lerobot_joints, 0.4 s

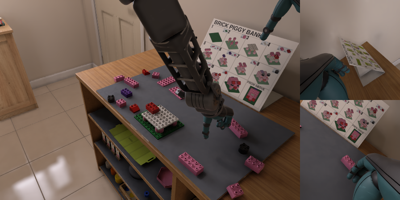R joints 76 23 -145 91 41 6 20, 343 -78 82, 0 1 -100, -4 100 1, 59, tips 15 10 124, 23 83 125, 6 83 125, -10 40 66. L joints 66 21 -81 115 32 -98 85, 459 -29 406, 0 0 -100, -100 0 0, 96, tips 15 12 123, 21 -106 124, 4 -106 125, -13 -107 122. Torso joints 604. Base. Camera 680 -590 614, -66 49 -58, 60 80 -1
{"right_j1.pos": 76.2, "right_j2.pos": 23.0, "right_j3.pos": -145.1, "right_j4.pos": 90.6, "right_j5.pos": 41.4, "right_j6.pos": 6.1, "right_j7.pos": 20.2, "right_grip.pos": 61, "right_thumb_x.pos": 14.8, "right_thumb_y.pos": 9.8, "right_thumb_z.pos": 124.4, "right_index_x.pos": 23.3, "right_index_y.pos": 83.5, "right_index_z.pos": 125.4, "right_middle_x.pos": 6.0, "right_middle_y.pos": 83.4, "right_middle_z.pos": 125.3, "right_ring_x.pos": -9.8, "right_ring_y.pos": 39.9, "right_ring_z.pos": 66.2, "left_j1.pos": 66.1, "left_j2.pos": 20.7, "left_j3.pos": -80.9, "left_j4.pos": 114.8, "left_j5.pos": 32.3, "left_j6.pos": -97.9, "left_j7.pos": 84.8, "left_grip.pos": 100, "left_thumb_x.pos": 15.1, "left_thumb_y.pos": 12.0, "left_thumb_z.pos": 123.1, "left_index_x.pos": 21.1, "left_index_y.pos": -105.7, "left_index_z.pos": 124.2, "left_middle_x.pos": 4.0, "left_middle_y.pos": -106.2, "left_middle_z.pos": 125.3, "left_ring_x.pos": -12.5, "left_ring_y.pos": -106.9, "left_ring_z.pos": 121.6, "t1.pos": 604.4, "forward.pos": 0.0, "left.pos": 0.0, "turn_left.pos": 0.0}

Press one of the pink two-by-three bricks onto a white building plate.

{"right_j1.pos": 76.5, "right_j2.pos": 11.8, "right_j3.pos": -146.8, "right_j4.pos": 69.6, "right_j5.pos": 16.6, "right_j6.pos": 20.2, "right_j7.pos": 54.1, "right_grip.pos": 61, "right_thumb_x.pos": 14.9, "right_thumb_y.pos": 9.9, "right_thumb_z.pos": 124.4, "right_index_x.pos": 23.2, "right_index_y.pos": 84.5, "right_index_z.pos": 125.3, "right_middle_x.pos": 6.0, "right_middle_y.pos": 83.5, "right_middle_z.pos": 125.2, "right_ring_x.pos": -9.8, "right_ring_y.pos": 39.9, "right_ring_z.pos": 65.5, "left_j1.pos": 66.1, "left_j2.pos": 20.8, "left_j3.pos": -80.8, "left_j4.pos": 114.9, "left_j5.pos": 32.3, "left_j6.pos": -97.9, "left_j7.pos": 84.8, "left_grip.pos": 100, "left_thumb_x.pos": 15.1, "left_thumb_y.pos": 12.0, "left_thumb_z.pos": 123.1, "left_index_x.pos": 21.1, "left_index_y.pos": -105.7, "left_index_z.pos": 124.2, "left_middle_x.pos": 4.0, "left_middle_y.pos": -106.2, "left_middle_z.pos": 125.3, "left_ring_x.pos": -12.5, "left_ring_y.pos": -106.9, "left_ring_z.pos": 121.6, "t1.pos": 604.0, "forward.pos": -0.1, "left.pos": 0.0, "turn_left.pos": 0.0}
